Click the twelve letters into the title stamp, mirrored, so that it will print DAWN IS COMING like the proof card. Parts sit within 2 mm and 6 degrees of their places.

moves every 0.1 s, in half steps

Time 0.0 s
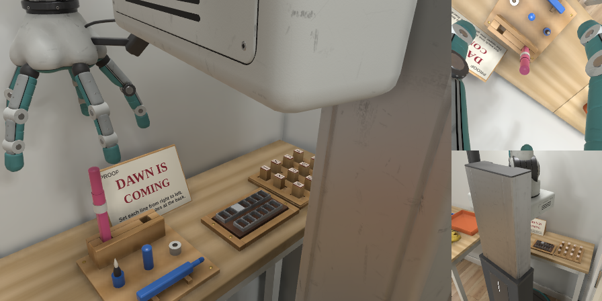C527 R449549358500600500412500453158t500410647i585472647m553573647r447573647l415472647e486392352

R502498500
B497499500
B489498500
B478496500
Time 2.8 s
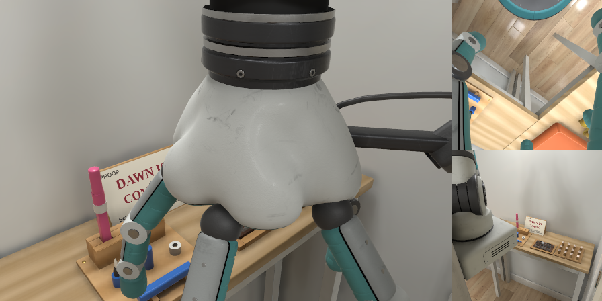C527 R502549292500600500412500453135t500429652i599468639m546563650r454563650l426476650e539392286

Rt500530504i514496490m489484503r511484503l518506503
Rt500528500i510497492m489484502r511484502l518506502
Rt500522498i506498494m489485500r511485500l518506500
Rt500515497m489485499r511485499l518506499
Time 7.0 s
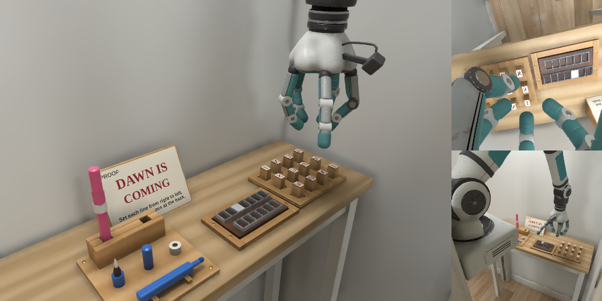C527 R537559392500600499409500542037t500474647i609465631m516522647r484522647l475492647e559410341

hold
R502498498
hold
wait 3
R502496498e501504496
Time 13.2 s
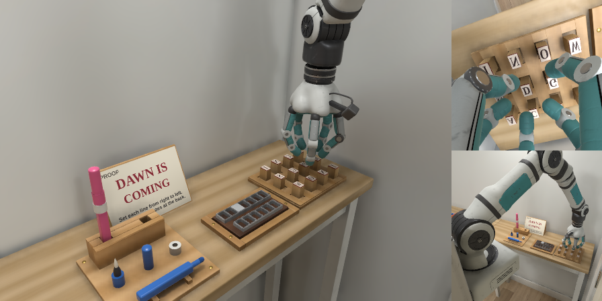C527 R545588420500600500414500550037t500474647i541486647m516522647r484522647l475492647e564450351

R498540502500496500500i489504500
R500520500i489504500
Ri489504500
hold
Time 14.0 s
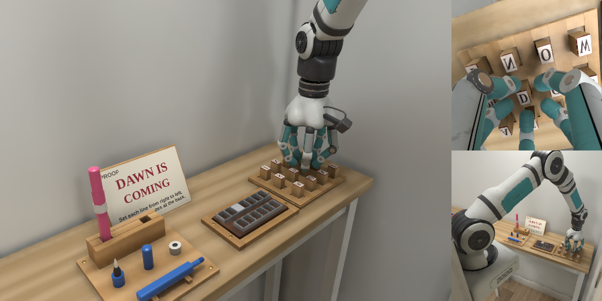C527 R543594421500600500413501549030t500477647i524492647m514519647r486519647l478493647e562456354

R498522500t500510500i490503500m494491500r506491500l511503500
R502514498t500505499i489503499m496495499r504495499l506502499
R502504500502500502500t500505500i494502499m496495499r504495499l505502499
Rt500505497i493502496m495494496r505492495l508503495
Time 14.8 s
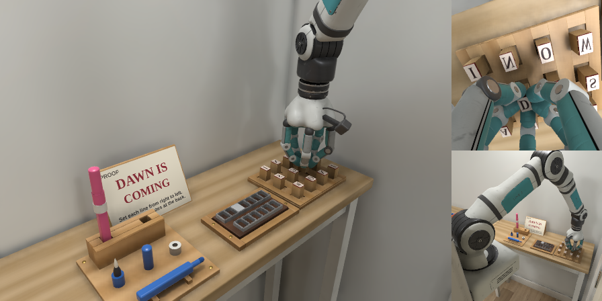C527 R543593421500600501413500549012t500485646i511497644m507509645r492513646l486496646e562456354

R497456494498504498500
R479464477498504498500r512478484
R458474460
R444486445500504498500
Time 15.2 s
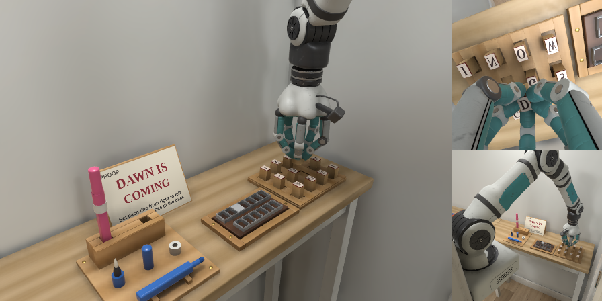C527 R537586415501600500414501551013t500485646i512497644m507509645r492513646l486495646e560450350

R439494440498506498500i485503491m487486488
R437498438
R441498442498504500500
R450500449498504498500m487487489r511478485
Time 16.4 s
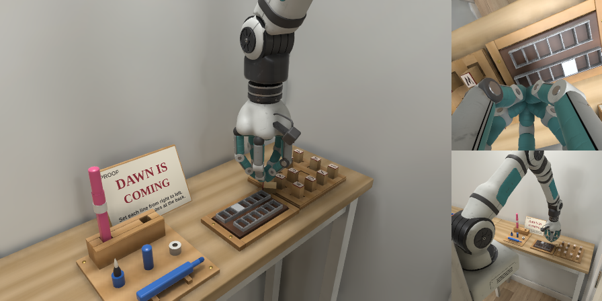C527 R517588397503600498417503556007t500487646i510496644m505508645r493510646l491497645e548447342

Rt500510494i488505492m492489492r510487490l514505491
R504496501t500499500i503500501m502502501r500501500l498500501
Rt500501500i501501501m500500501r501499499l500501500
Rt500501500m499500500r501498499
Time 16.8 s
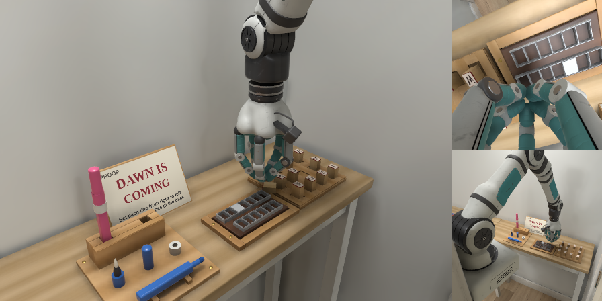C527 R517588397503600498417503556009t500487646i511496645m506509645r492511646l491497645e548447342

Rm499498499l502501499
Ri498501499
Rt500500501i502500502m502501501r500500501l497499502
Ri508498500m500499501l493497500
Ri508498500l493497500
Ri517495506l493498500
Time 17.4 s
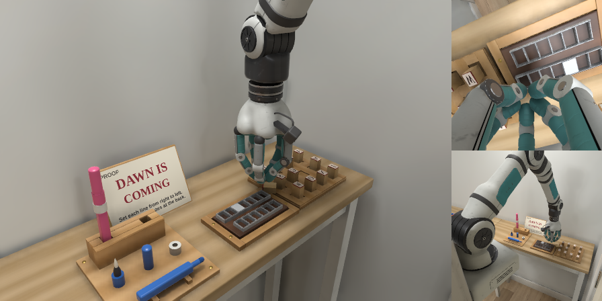C527 R517588397503600498417503556009t500487647i517495645m507509647r492511647l485495645e548447342

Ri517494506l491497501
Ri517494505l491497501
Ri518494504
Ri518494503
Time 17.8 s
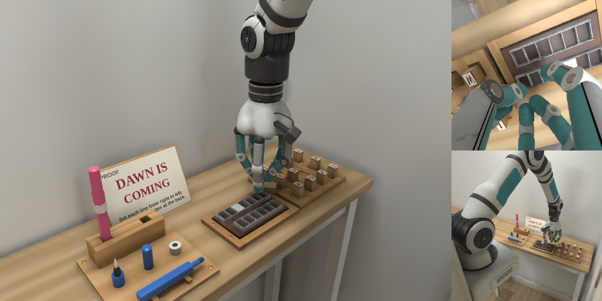C527 R517588397503600498417503556009t500487647i540487653m506508647r492511647l476492646e548447342

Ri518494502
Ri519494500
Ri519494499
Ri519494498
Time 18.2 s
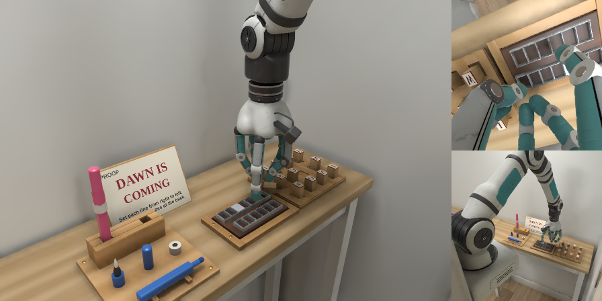C527 R517588397503600498417503556009t500487647i562480654m506508647r492511647l475492646e548447342

Ri517495496
Ri514495496
R502492502t500487500i455515494m509513500r493511500
R503478508500496502500
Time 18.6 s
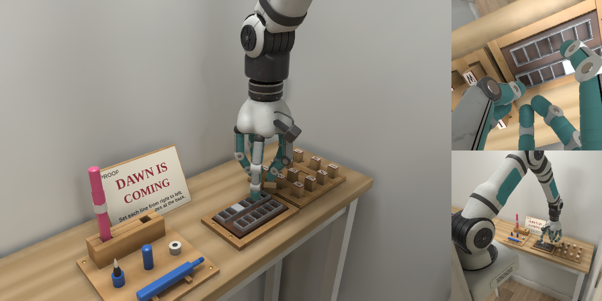C527 R517587398502600498417503556021t500480647i551484653m510513646r489515647l475492646e548447342

R507474523502492502500r494509500
R512480545502492502500
R514488555503492504500
R515494550501492504500
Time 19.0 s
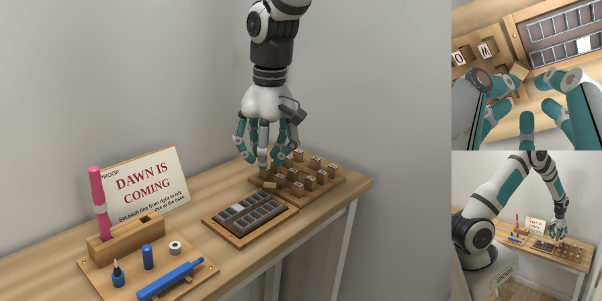C527 R519583407500600500414501550036t500474647i526492647m515521647r485521647l475492646e551447343

R511496535500494502500i499500500
R506498515
R502498502502500500500
hold
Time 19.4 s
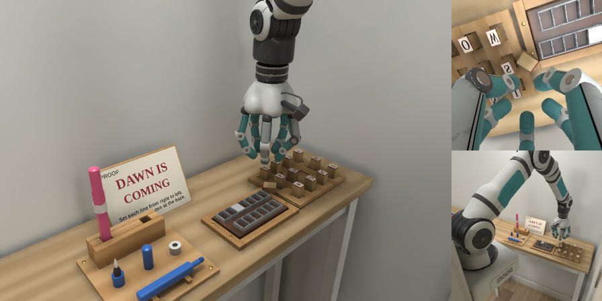C527 R520583411500600500413500549036t500474647i525492647m515521647r485521647l475492646e552449345

hold
hold
Rt500498500i509497500r498502500l491497500
Ri512496502l488497502
Ri517494504l483495504
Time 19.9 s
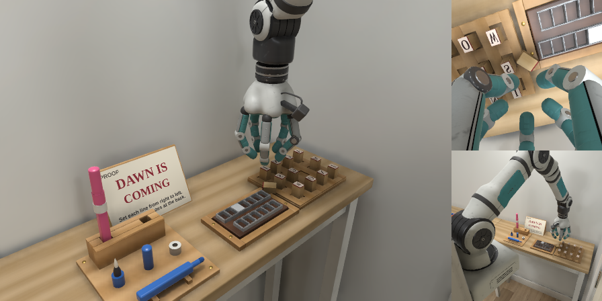C527 R520583411500600500413500549038t500472647i532490647m515521647r484523647l469490647e552449345

Ri517494503l483495503
Ri518494502l482494502
Ri518494501l482494501
Ri518494500l482494500
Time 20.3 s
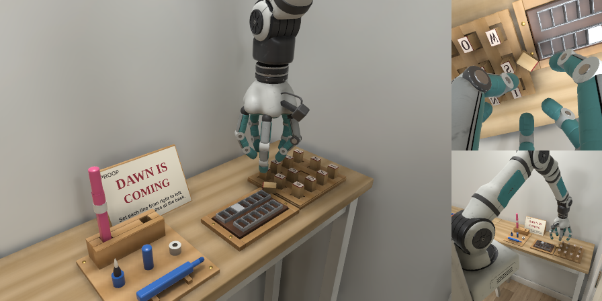C527 R520583411500600500413500549039t500472647i553483651m515521647r483523647l447483651e552449345

Ri518494498l482494498
Ri518494497l482494497
Ri518494496l482494496
Ri518494495l482494495
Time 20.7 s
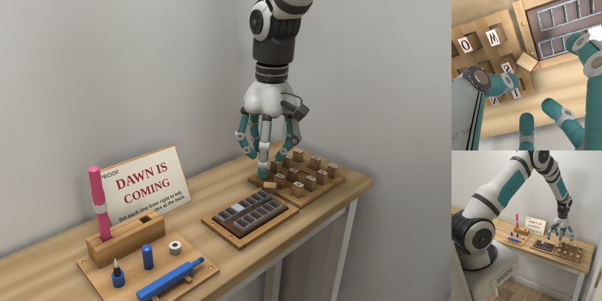C527 R520583411500600500413500549039t500472647i575475649m515521647r483523647l425476648e552449345

Ri518495493l483494493
Ri507498498l494498499
Ri516495492l486495493
Ri516495490l484495491
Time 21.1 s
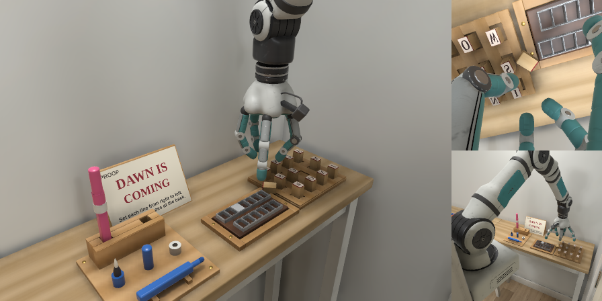C527 R520583411500600500413500549039t500472647i592470643m515521647r483523647l410471643e552449345

Ri516495490l484495490
Ri513496490l486496490
Rl490497493
hold
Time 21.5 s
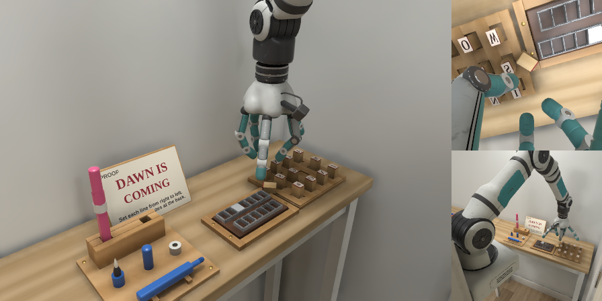C527 R520583411500600500413500549039t500472647i610465631m515521647r483523647l391465631e552449345

Ri502499498
hold
hold
R508500485504498499500
R512502474510496499500
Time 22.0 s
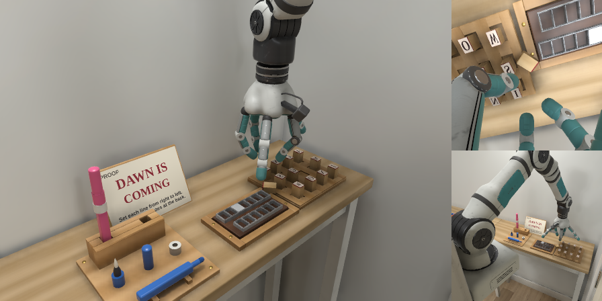C527 R521584410500600501413500549039t500472647i611464630m515521647r483523647l388464629e552448345

R509500480514496498500
R505498491512498498500
R504500497512498498500
R502502498512496498500
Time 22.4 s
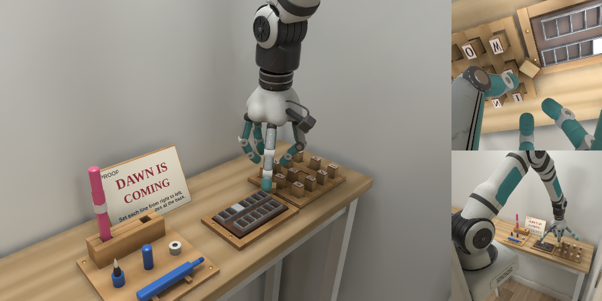C527 R522584407502599511411497546039t500472647i611464630m515521647r483523647l388464629e551444342

R503524493
R507548489
R505558493
R504554497
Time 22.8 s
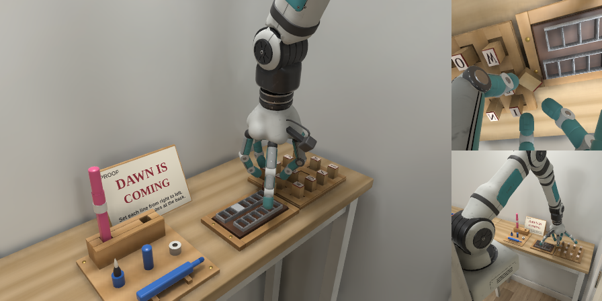C527 R522593406502599514411496545039t500472647i611464630m515521647r483523647l388464629e549449344

R502540498
R502526500
R502510500
R504502497
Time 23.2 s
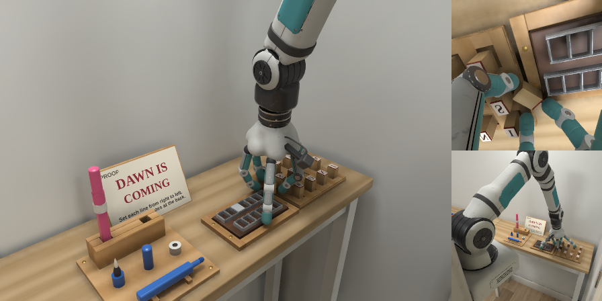C527 R522599406502599514411496545039t500472647i611464630m515521647r483523647l388464629e548453347

Rt500499500
hold
Rt500503500m495494500
Rt500510500
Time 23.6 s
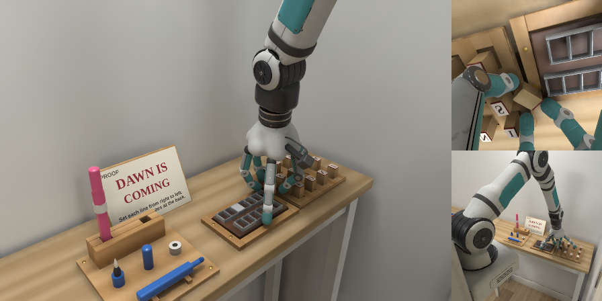C527 R522599406502599514411496545036t500474647i611464630m514519647r483523647l388464629e548453346

Rt500515499
Rt500515498
Rt500511497m498495499
Rt500506495m496489496
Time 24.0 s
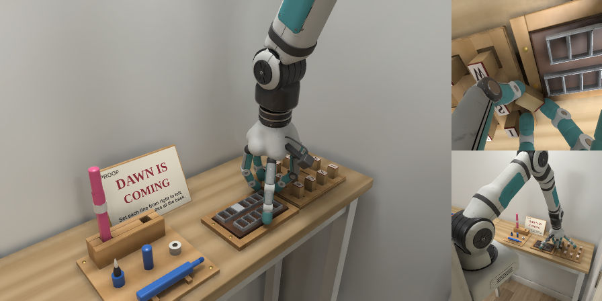C527 R523599406502599514411496545030t500484648i611464630m513521649r483523647l388464629e548453346

Rt500498496m495484494
Rt500491497m496482492
Rt500491496m496482492
Rt500494497m496485492
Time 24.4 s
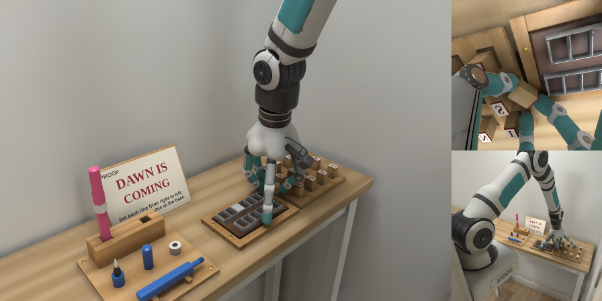C527 R522599406502599514411496545033t500470645i611464630m511509645r483523647l388464629e548453347

hold
hold
hold
R502492500
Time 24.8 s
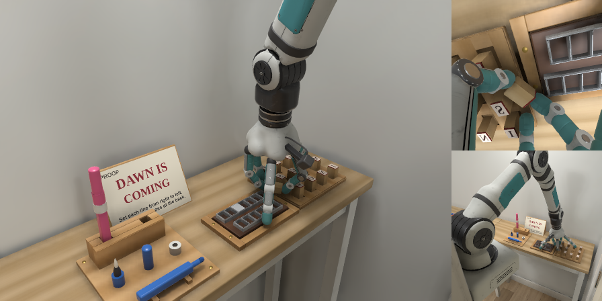C527 R522599406502599514411496545033t500466645i611464630m510505643r483523647l388464629e548453346

R502486500
R502478500
R502476498
R502482500
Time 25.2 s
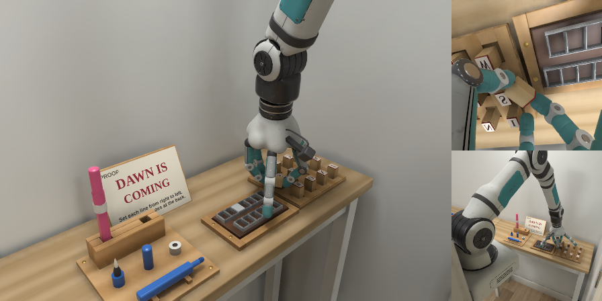C527 R522595406502599514411496545033t500466645i611464630m510505643r483523647l388464629e549450345

hold
hold
hold
R502492498
R500484498500502500500
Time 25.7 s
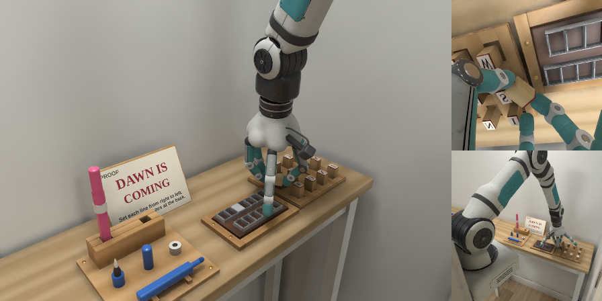C527 R523595406502599514411496545033t500466645i611464630m510505643r483523647l388464629e549450345

R496476501500510500500
R488474504498520498500
R471482508498528498500
R457492512497532496500
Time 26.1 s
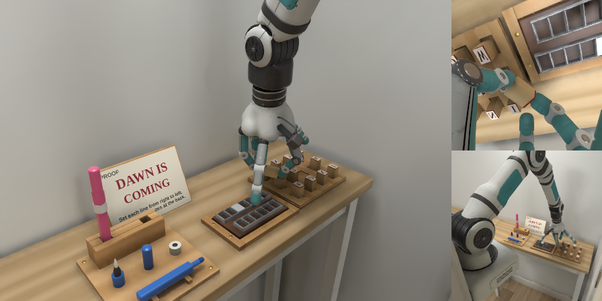C527 R519590407505599512418497557033t500466645i611464630m510505643r483523647l388464629e548449343

R450496515495532497500
R448498516496532499500
R452504515498532498500
R455512512498530498500
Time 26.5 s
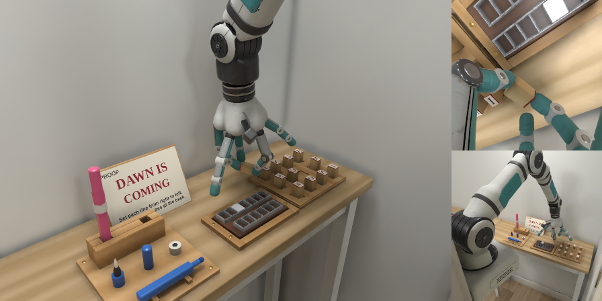C527 R508590411510599508434501575033t500466645i611464630m510505643r483523647l388464629e541456345

R469526508498530498500
R484540504498530498500
R498540502498528498500
R502532502498524498500
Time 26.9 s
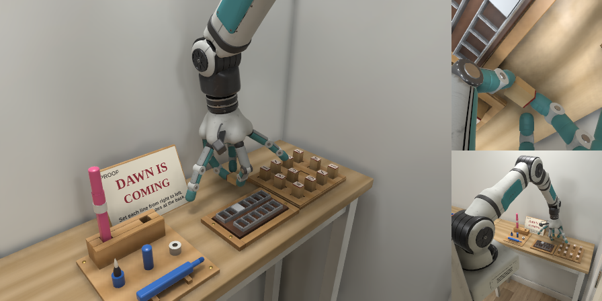C527 R503598412513599503453504588033t500466645i611464630m510505643r483523647l388464629e537467348

R502520500498520498500
R502514500498516500500
R502510500500510500500
R504508499
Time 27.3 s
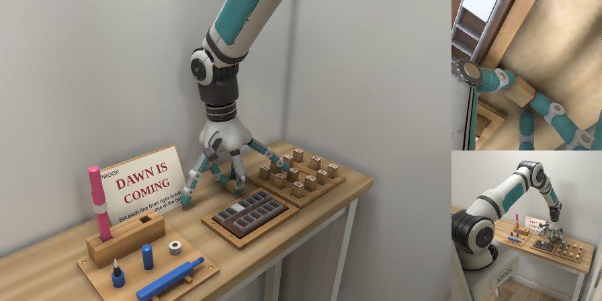C527 R503602412514599500464505593033t500466645i611464630m510505643r483523647l388464629e537471349

R502502500
hold
hold
Rt500495504m505506500r501500500
Rt500493505
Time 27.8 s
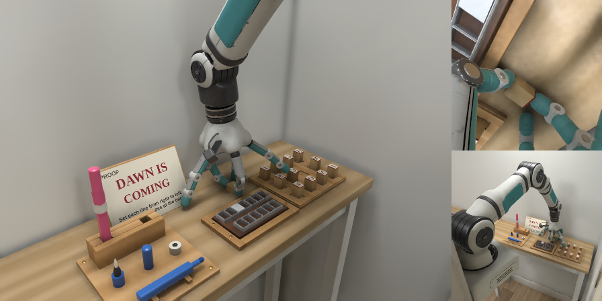C527 R503603412514599500464505593034t500465646i611464630m511506642r483523647l388464629e536472349

Rt500492505m504506500
Rt500498500m504507499
Rt500501497m504507499
Rt500505495m504506499
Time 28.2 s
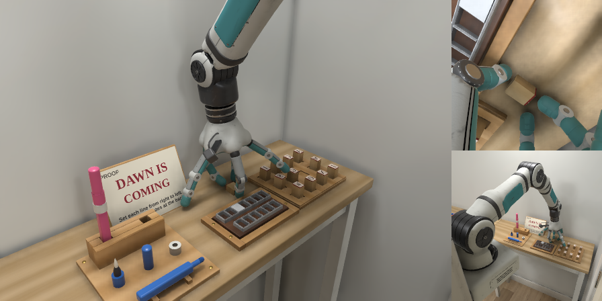C527 R503603412514599500464505593043t500461648i611464630m516514641r484523647l388464629e536472349

Rt500504497m504507499
Rt500501500m505508500r499500500
Rm506509501
Rr498500500
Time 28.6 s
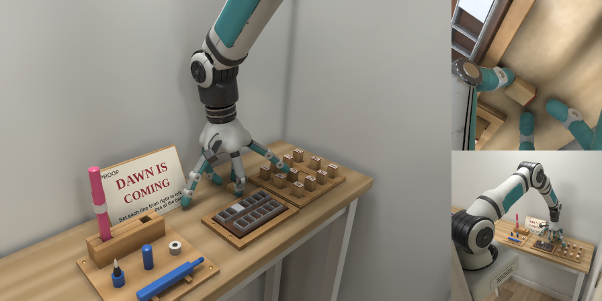C527 R503603412514599500464505593048t500464646i611464630m522522641r483523646l388464629e536472349

Rr499500501
Rr500501500
Rr501500500
R502492498r501501500
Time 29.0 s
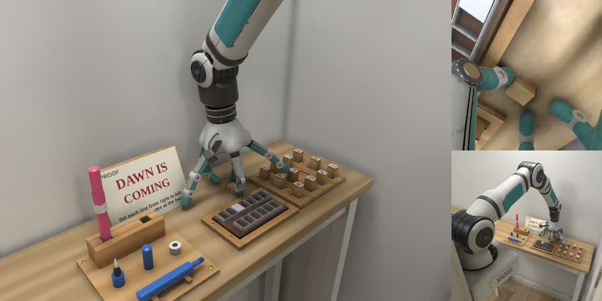C527 R503603412514599500464505593051t500463646i611464630m524526642r483523647l388464629e536472349

R502482498
R502470500m499501502
R504464499498498500500m497501503
R504460499498486502500
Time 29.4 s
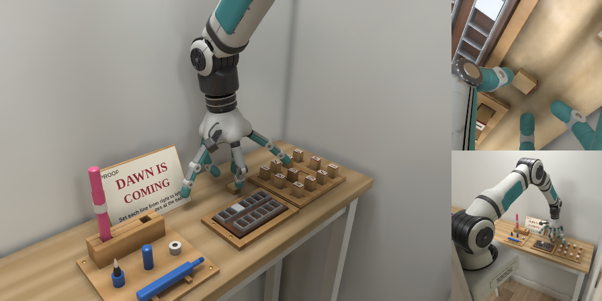C527 R503596412514599500462505592051t500463646i611464630m523527644r484524647l388464629e537468348

R502460498496472503500m498501503
R502472498496466503500m499501502
R504488497496464503500r500499500
R504494497496464503500
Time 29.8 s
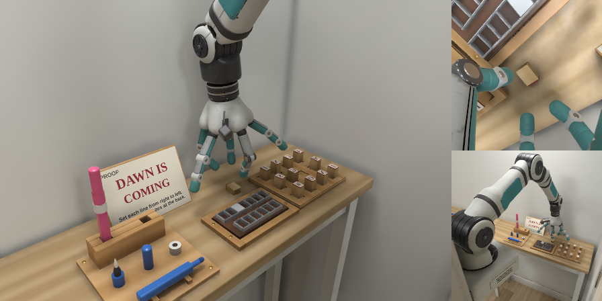C527 R503592412512599501440507580051t500463646i611464630m521528646r484523647l388464629e539463347

R502494498496464503500m499500500
R501494496496464503500
R501492496494466503500
R501492496494466503500
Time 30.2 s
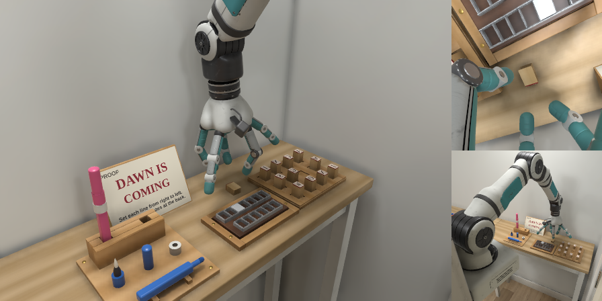C527 R503591411510600500421508560050t500463646i611464630m521528646r484523647l388464629e539462346

R502492498497466505500
R502494498497466505500
R503494495496464503500
R503494495496464503500
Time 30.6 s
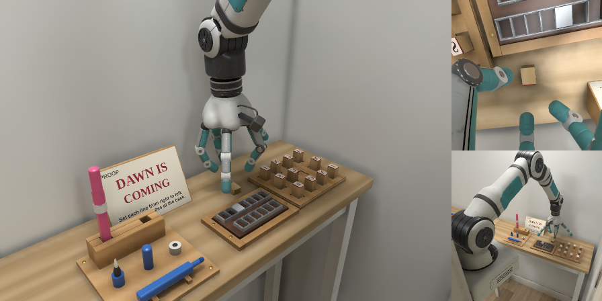C527 R503590410507600499407507536050t500463646i611464630m521528646r484523647l388464629e540460346

R502492498496466503500
R502494498496466503500
R501494496496464503500
R501492496495464505500
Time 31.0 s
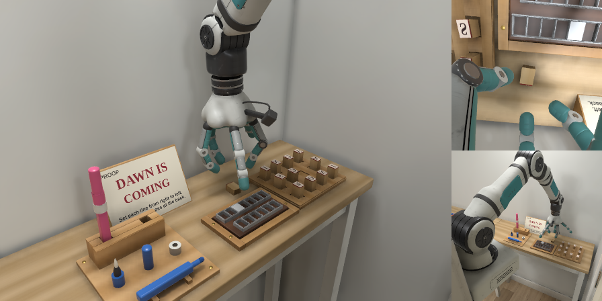C527 R502589410506600498401506510050t500463646i611464630m521528646r484523647l388464629e541459346

R502492498495466505500
R504492497496466503500
R502494498496466503500
R502494498496466503500
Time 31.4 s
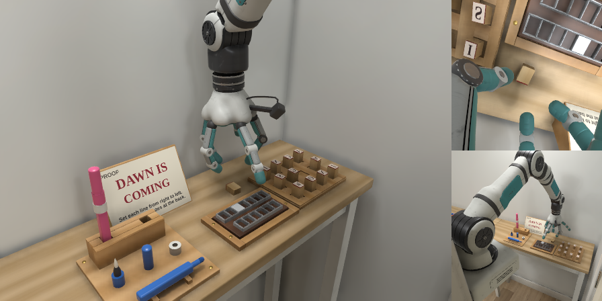C527 R502588409504600496401503484050t500463646i611464630m521528646r484523647l388464629e541459346

R504494497496468503500
R504494497498480502500
hold
hold
R502498500500500500500
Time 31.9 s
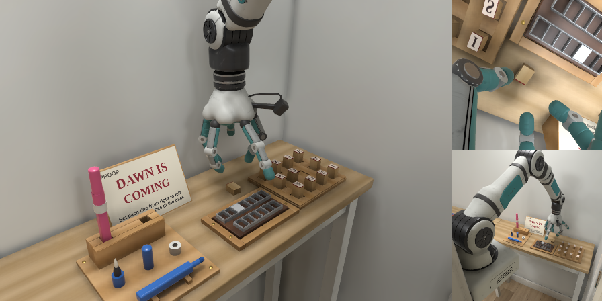C527 R502587409504600495404502472050t500463646i611464630m521528646r484523647l388464629e542458346

R502502500
R501516506500502500500
R500534514500504500500
R501546510
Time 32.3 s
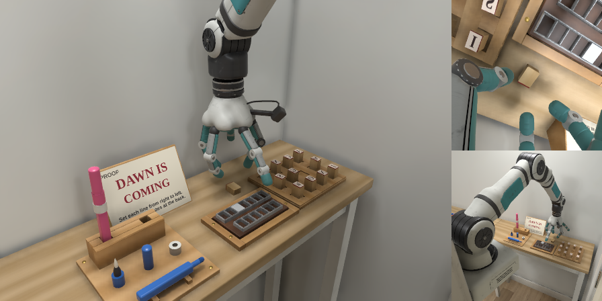C527 R502592411504600495404502473050t500463646i611464630m521528646r484523647l388464629e541462348

R501550504
R502540500
R502530498
R502520500
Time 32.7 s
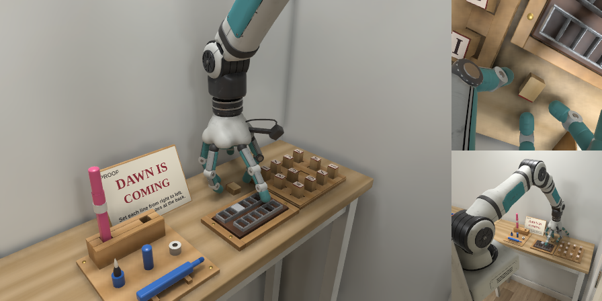C527 R502601411504600495404502473050t500463646i611464630m521528646r484523647l388464629e540469350

R502512500
hold
R504500497
Rr499501500
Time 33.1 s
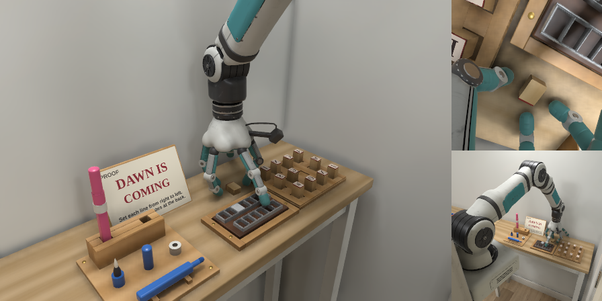C527 R502602411504600495404502473050t500463646i611464630m521528646r484523647l388464629e539470350

hold
Rt500508501m495493501
Rt500512502m496494501
Rt500513501m496494501
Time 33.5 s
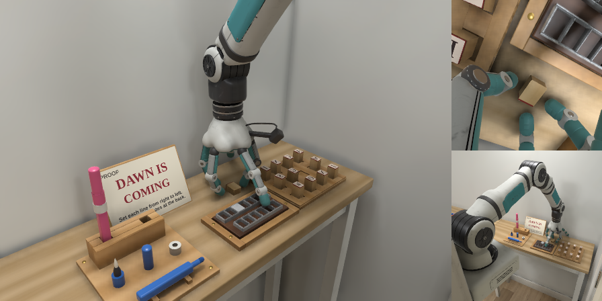C527 R502602411504600495404502473041t500472648i611464630m517524647r483523646l388464629e539470350

Rt500512499m495494501r500501501
Rm495494501
Rm495494500r500502501
R502500500m496493500
